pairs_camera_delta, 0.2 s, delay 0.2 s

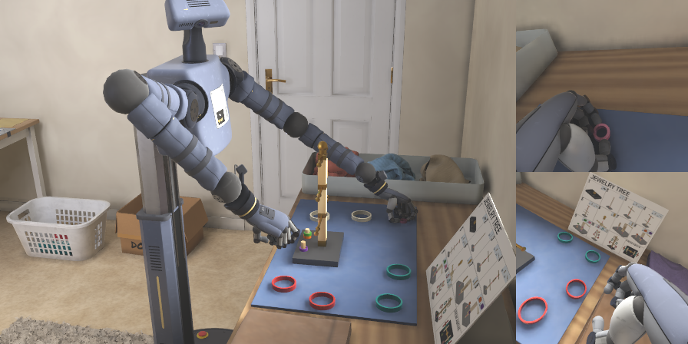R 46 181 1427, 8 79 61, 99 1 -15, 22, tips 17 21 106, 16 73 108, 6 44 74, -10 40 66, -21 39 59. L 512 181 1993, 14 98 -12, -97 11 -20, 13, tips 18 -27 106, 18 -66 107, 6 -43 75, -10 -40 66, -21 -39 60. Base. Camera 892, -4 -94 -35

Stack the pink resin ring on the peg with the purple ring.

R: position x=+0 y=+0 z=+0 grip=-1 thumb thumb_x=+0 thumb_y=+1 thumb_z=+0 index index_x=+0 index_y=-1 index_z=+0 middle middle_x=+0 middle_y=+0 middle_z=+0 ring ring_x=+0 ring_y=+0 ring_z=+0 little little_x=+0 little_y=+0 little_z=+0 | L: position x=+0 y=+1 z=+0 grip=-5 thumb thumb_x=+0 thumb_y=-2 thumb_z=-1 index index_x=+0 index_y=+5 index_z=-1 middle middle_x=+0 middle_y=+0 middle_z=-3 ring ring_x=+0 ring_y=+0 ring_z=-3 little little_x=+1 little_y=+0 little_z=-3 | base forward=+0 left=+0 turn_left=+0.0
